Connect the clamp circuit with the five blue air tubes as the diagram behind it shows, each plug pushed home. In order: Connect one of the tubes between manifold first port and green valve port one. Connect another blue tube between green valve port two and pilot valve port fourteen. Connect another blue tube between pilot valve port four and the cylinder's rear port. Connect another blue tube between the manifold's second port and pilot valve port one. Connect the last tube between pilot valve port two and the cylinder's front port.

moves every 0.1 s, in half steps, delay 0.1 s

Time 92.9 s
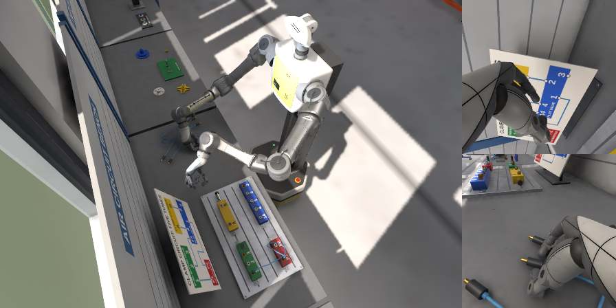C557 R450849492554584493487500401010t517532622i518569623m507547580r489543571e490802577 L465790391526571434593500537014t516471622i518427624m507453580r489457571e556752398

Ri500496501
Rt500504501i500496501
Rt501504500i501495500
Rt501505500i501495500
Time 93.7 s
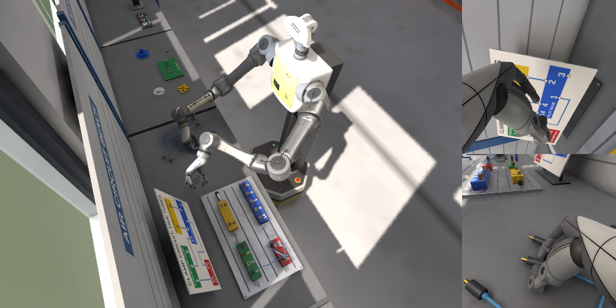C557 R450849492554584493487500401001t518538621i519563623m507547578r489543569e490802577 L465790391526571434593500537014t516471622i518427624m507453580r489457571e556752398

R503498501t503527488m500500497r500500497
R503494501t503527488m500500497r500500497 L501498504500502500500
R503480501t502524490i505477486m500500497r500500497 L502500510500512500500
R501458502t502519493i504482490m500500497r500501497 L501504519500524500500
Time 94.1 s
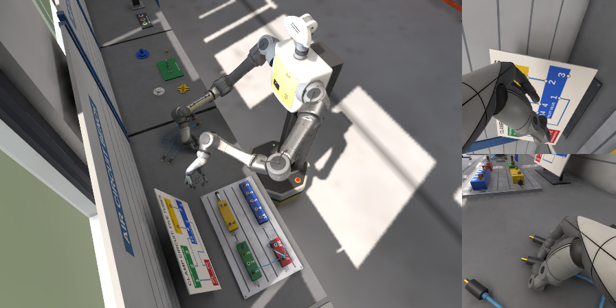C557 R450849492554584493487500401000t518539621i519563623m507547575r489544566e491803577 L465790391526571434593500536014t516471622i518427624m507453580r489457571e556752398

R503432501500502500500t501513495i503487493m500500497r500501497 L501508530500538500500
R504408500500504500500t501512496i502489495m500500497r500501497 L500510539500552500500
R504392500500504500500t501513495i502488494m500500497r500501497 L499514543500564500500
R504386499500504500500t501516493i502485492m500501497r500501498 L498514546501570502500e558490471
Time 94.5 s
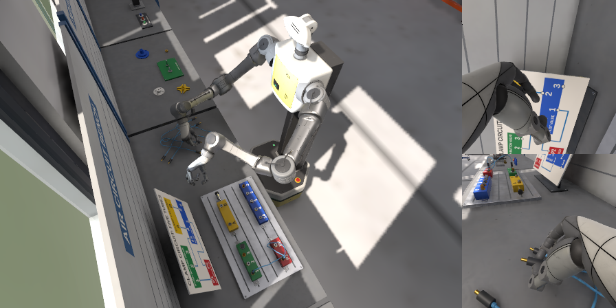C557 R450837492554584492486500401000t518539622i520563623m507547571r489545562e489802580 L463792396509570430599499512014t516471622i518427624m507453580r489457571e563752395

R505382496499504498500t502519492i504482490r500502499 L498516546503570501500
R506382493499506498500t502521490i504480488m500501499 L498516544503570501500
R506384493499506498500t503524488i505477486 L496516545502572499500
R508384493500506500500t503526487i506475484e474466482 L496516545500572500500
